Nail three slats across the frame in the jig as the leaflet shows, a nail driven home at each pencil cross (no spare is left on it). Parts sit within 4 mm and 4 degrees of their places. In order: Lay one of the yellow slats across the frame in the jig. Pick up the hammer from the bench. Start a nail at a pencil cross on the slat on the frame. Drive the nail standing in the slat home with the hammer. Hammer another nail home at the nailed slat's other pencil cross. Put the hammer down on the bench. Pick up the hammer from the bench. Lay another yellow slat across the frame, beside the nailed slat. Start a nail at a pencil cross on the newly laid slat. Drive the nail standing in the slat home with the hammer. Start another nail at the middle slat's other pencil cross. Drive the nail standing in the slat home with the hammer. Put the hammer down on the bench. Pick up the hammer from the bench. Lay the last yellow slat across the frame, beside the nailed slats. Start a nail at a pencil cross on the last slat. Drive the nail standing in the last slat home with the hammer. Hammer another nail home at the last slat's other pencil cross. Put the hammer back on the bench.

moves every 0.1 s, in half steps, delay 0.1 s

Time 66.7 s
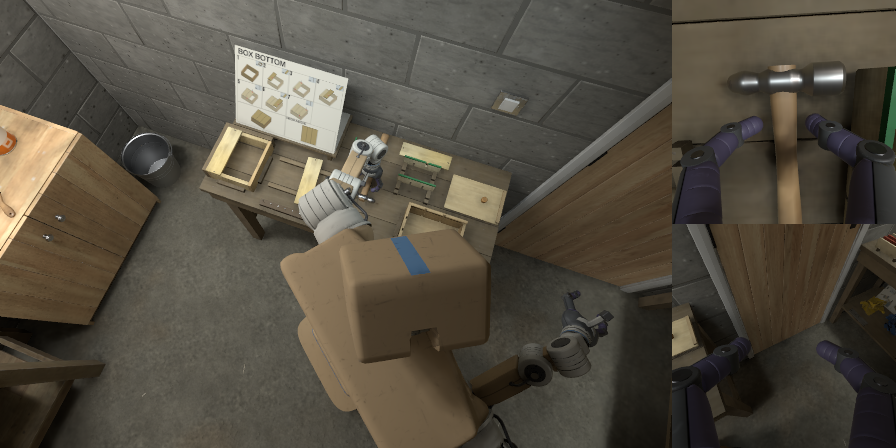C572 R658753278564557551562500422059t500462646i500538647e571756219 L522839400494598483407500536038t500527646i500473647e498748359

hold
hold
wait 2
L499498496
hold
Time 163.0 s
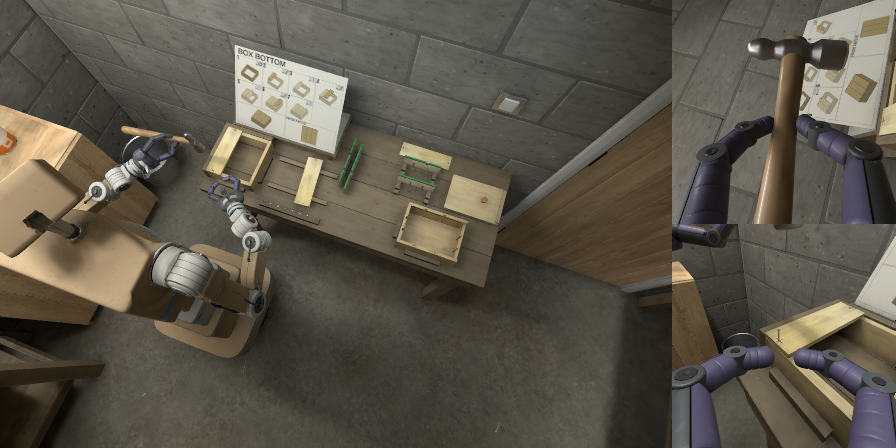C572 R387815397449524583585500553015t500484630i500516631e422814287 L353785421582476552532595494015t500518646i500486646e252816352

L508624467505500530500
L510696449507500549500
L499540485502500511500
L492338537494500462500
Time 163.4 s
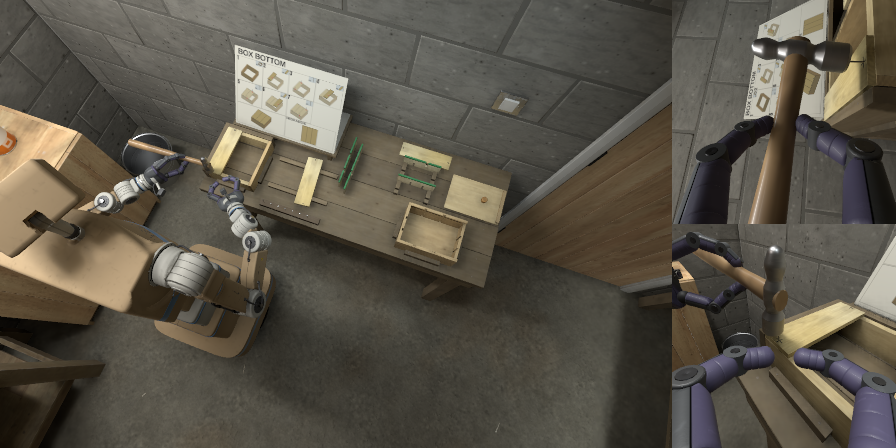C572 R387815397449524583585500553015t500484630i500516631e422814287 L354807415585489552515599497015t500518646i500486646e249815346

L491332539493500459500
L496448509497500487500
L505616468504500528500
L508696446510500547500
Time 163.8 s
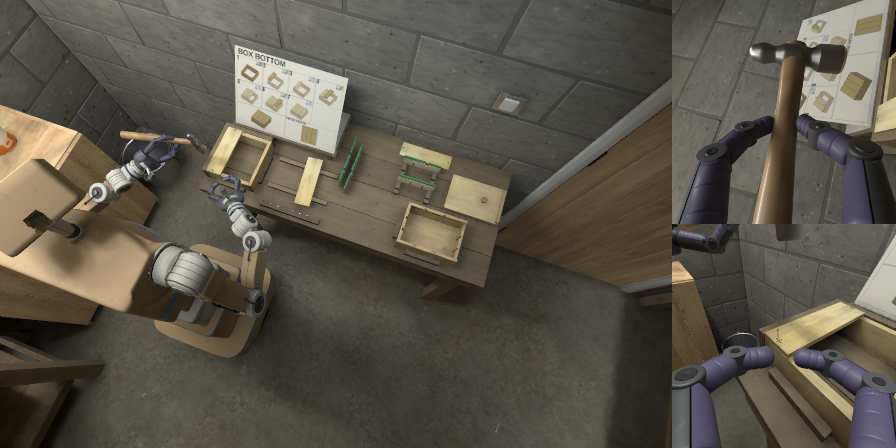C572 R387815398449524583585500553015t500484630i500516631e422814287 L354790420582479553527596495015t500517646i500485646e252816351

L499536487502500509500
L491334541493500459500e517500543
L491330541493500459500
L496450507499500487500
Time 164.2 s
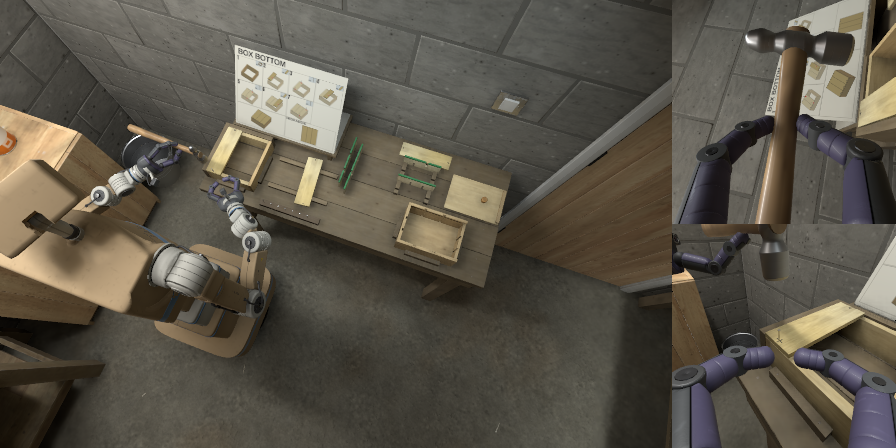C572 R387815397449524583585500553015t500484630i500516631e422814287 L353788420582478553529596495015t500518646i500486646e250815350

L505614468506500528500
L508694446508500547500
L499536485502500509500
L491336539495500460500
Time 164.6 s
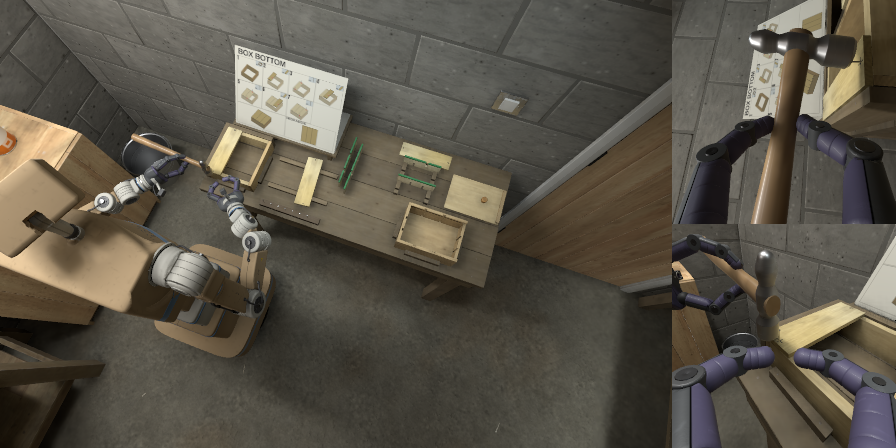C572 R387815397449524583585500553015t500484630i500516631e421813287 L355812414585493552510599497016t500518646i500486646e248815346

L490328543493500457500
L494450509497502487500
L503612468504500528500
L510696447508500547500
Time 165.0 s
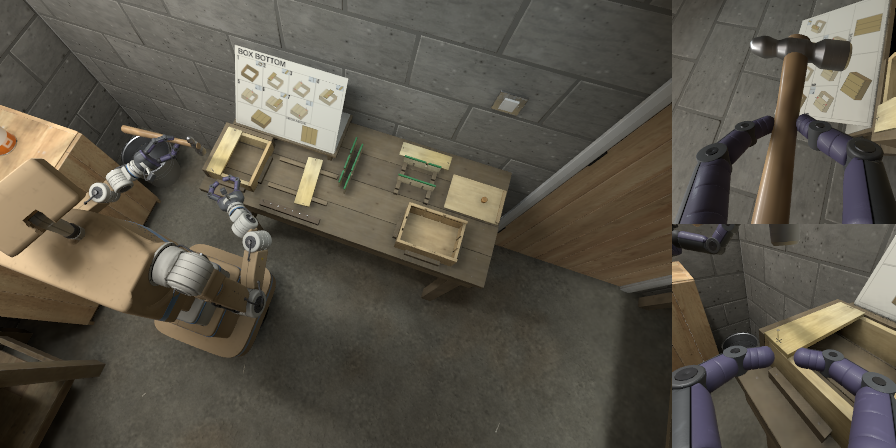C572 R387815398449524583585500553015t500484630i500516631e421813287 L353790420583479552527596495015t500518646i500486646e251815351

L501538486502500509500
L492336537495500460500
L491332539493500459500
L493430513
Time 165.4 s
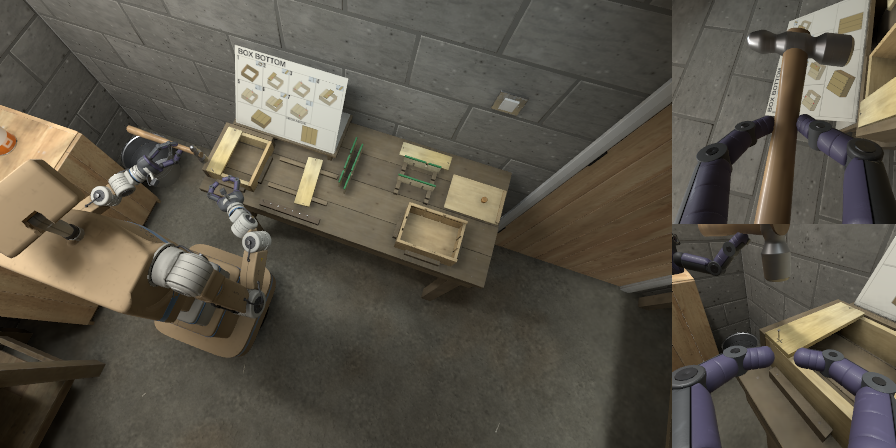C572 R387815397449524583585500553015t500484630i500516631e421813287 L354788420582478552529596495016t500518646i500486646e251815349

L496486499
hold
hold
hold
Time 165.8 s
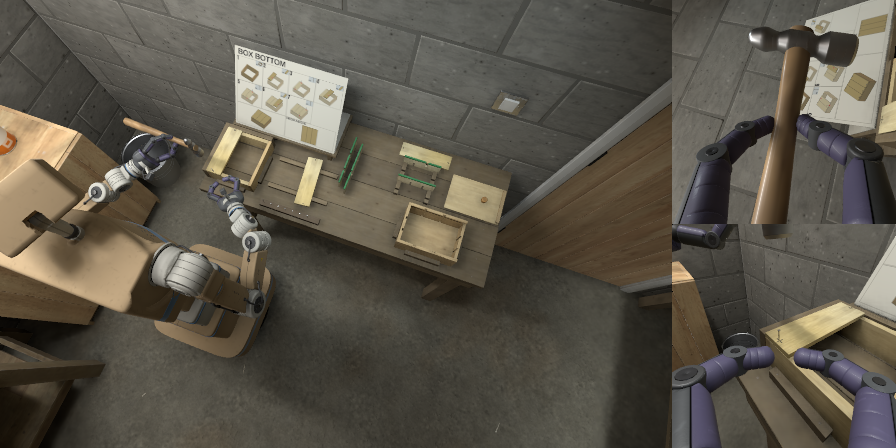C572 R387815397449524583585500553015t500484630i500516631e421813287 L353786421582476553531595494016t500518646i500486646e252816351

L506496512491502496500
L510496521481504494500
L507496516484502496500
L500518500495500503500
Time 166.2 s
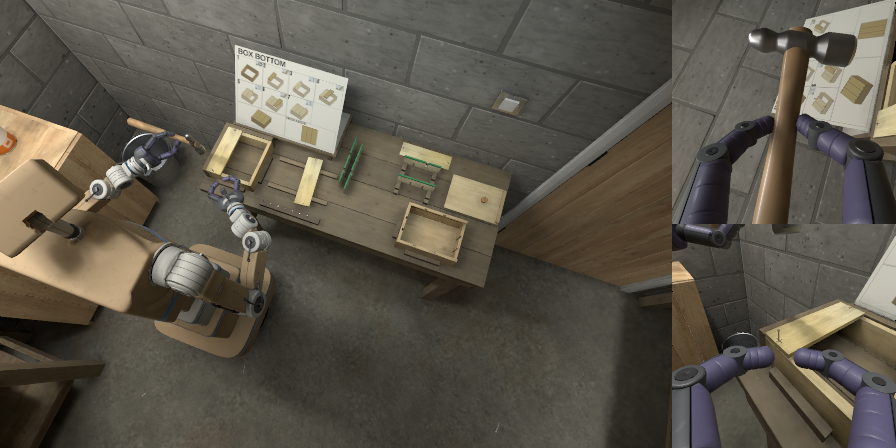C572 R387815397449524583585500553015t500484630i500516631e421813287 L355786424582480553533593485016t500518646i500486646e254816354

L501624467510500529500
L502698445516500549500
L499536485502500509500
L497340538488500462500e521500544
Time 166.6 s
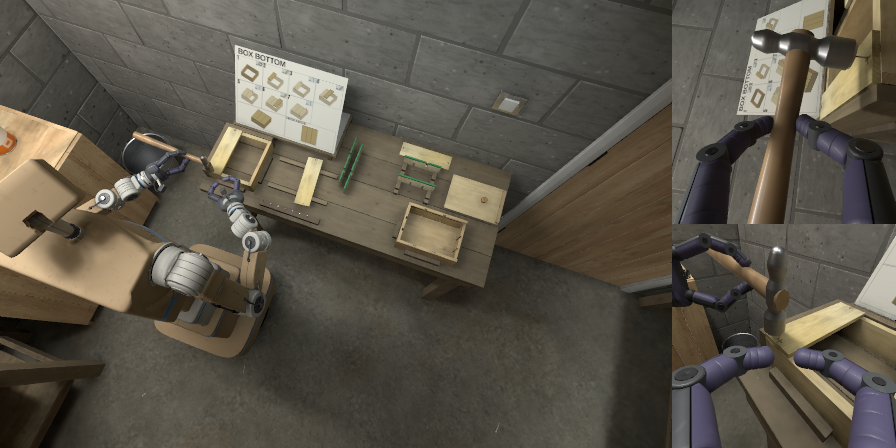C572 R387815397449524583585500553015t500484630i500516631e421813287 L355812417585494552513599491015t500518646i500486646e250815348

L496328542489500460500e523500550
L496450507497500487500e507500514
L502614466508500527500e481500467
L502696445516500547500
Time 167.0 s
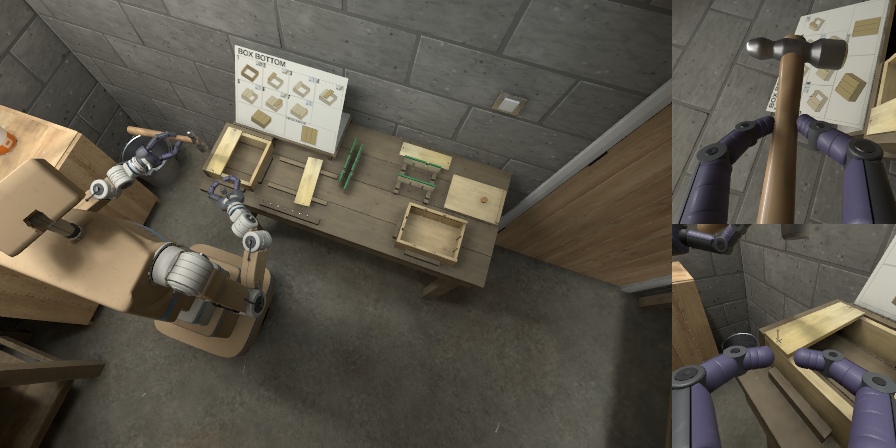C572 R387815398449524583585500553015t500484630i500516631e421813287 L355791423583482554529595487015t500518646i500486646e253815354

L497536487502500509500
L495338540489500460500
L496332542489500460500
L498452508496500489500
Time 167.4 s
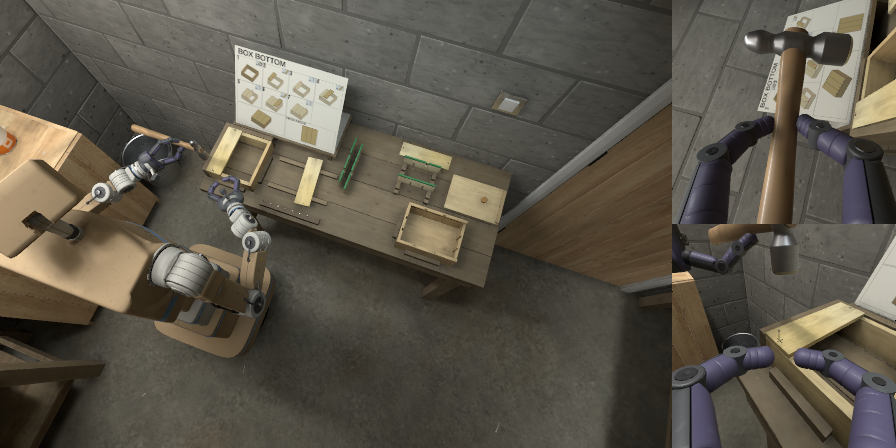C572 R387815397449524583585500553015t500484630i500516631e421813287 L355789424582481554531594487015t500518646i500486646e252815352

L501614467508500527500
L502696445516500547500
L497538485504500509500
L495332542489500460500
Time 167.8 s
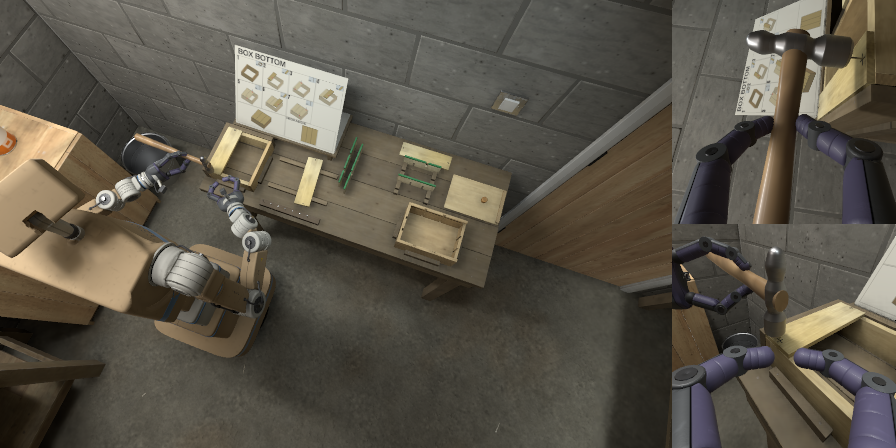C572 R387815397449524583585500553015t500484630i500516631e421813287 L355812417585494553513599491015t500518646i500487646e250815348

L497334540488502462500
L498452508496502489500
L499616467508500527500
L502698445516498545500
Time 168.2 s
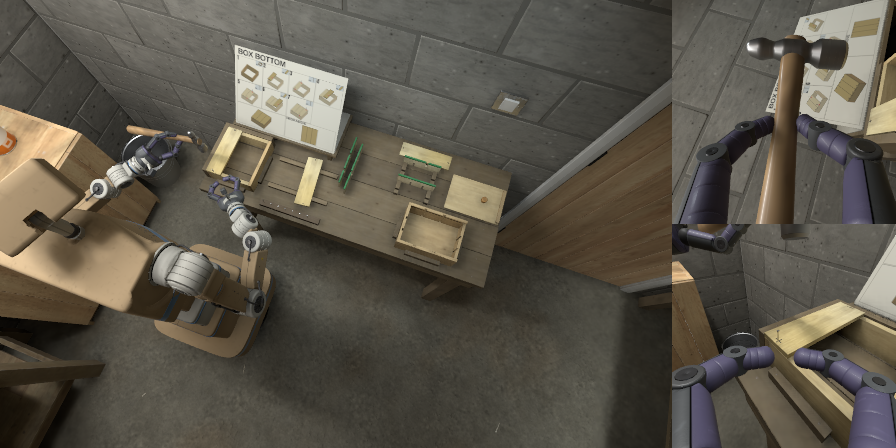C572 R387815398449524583585500553015t500484630i500516631e421813287 L355791423583483553528595486015t500518646i500486646e253815353

L499536485505500507500
L497332540487500460500e520500548
L496334542486500462500e521500550
L495432513e512500517
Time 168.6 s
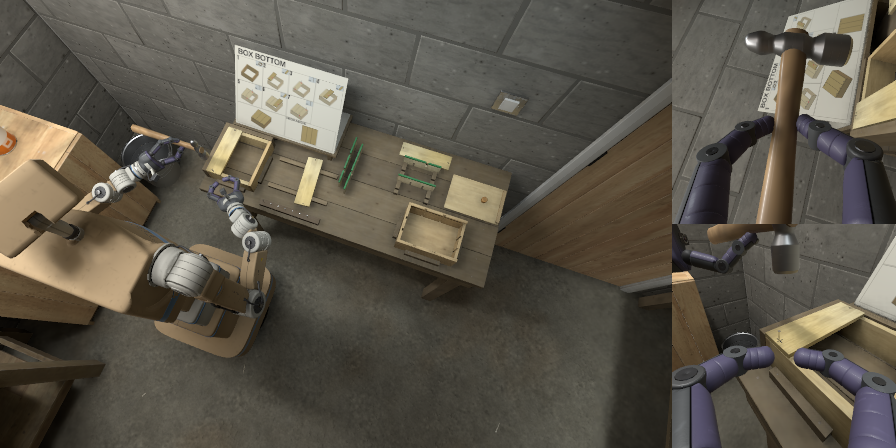C572 R387815397449524583585500553015t500484630i500516631e421813287 L355789424582481554531594486015t500518646i500486646e252815352

L497484497
hold
hold
hold
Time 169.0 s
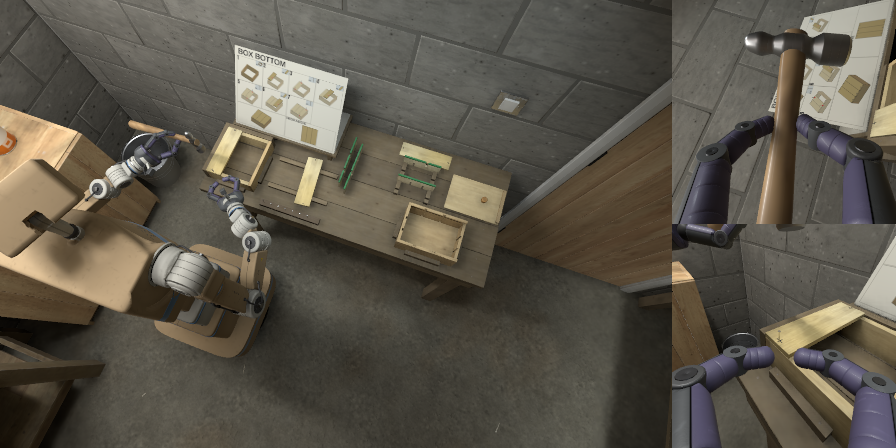C572 R387815397449524583585500553015t500484630i500516631e421813287 L355786424582480554532593485015t500518646i500486646e254816354

L498496500500500498500
L498496498
L497496493504500499500
L493494484512498501500
